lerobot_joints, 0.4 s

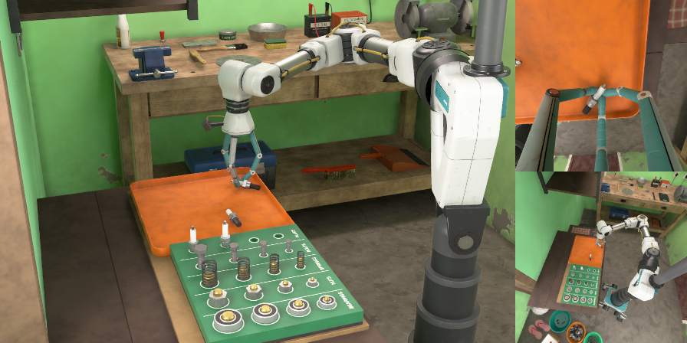R joints 82 69 -89 120 83 -85 155, 498 -346 30, 0 0 -100, -25 -97 0, 8, tips 0 -14 198, 5 6 196, -6 6 196. Torso joints 357. Base. Camera 401 1334 825, 3 -91 -41, -100 -3 -1
{"j1.pos": 82.2, "j2.pos": 69.4, "j3.pos": -88.5, "j4.pos": 119.6, "j5.pos": 82.8, "j6.pos": -85.1, "j7.pos": 155.3, "grip.pos": 4, "thumb_x.pos": 0.0, "thumb_y.pos": -13.9, "thumb_z.pos": 197.9, "index_x.pos": 5.5, "index_y.pos": 6.2, "index_z.pos": 195.7, "middle_x.pos": -6.1, "middle_y.pos": 5.5, "middle_z.pos": 195.7, "t1.pos": 356.8, "forward.pos": 0.0, "left.pos": 0.0, "turn_left.pos": 0.0}

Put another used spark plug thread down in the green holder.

{"j1.pos": 83.8, "j2.pos": 69.6, "j3.pos": -87.5, "j4.pos": 119.9, "j5.pos": 84.5, "j6.pos": -87.1, "j7.pos": 155.2, "grip.pos": 0, "thumb_x.pos": 0.0, "thumb_y.pos": -3.7, "thumb_z.pos": 195.3, "index_x.pos": 3.1, "index_y.pos": 0.2, "index_z.pos": 195.5, "middle_x.pos": -1.9, "middle_y.pos": -0.5, "middle_z.pos": 194.6, "t1.pos": 356.8, "forward.pos": 0.0, "left.pos": -0.1, "turn_left.pos": 0.0}
